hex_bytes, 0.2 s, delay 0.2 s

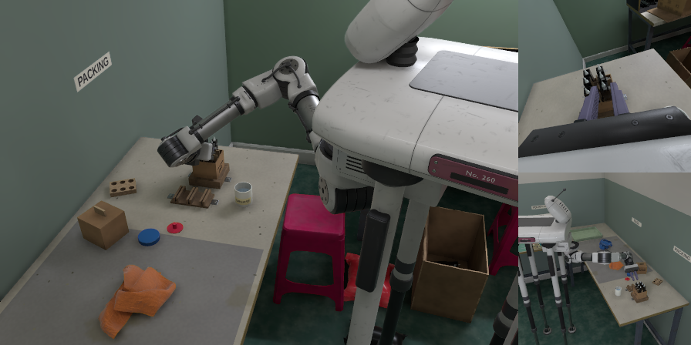R -172 760 1218, 26 47 84, 95 1 -30, 22. Base. Camera 915, -1 57 82, 100 2 0

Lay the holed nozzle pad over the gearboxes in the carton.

8617FD7AF6AA6FB8DDCCD800800800
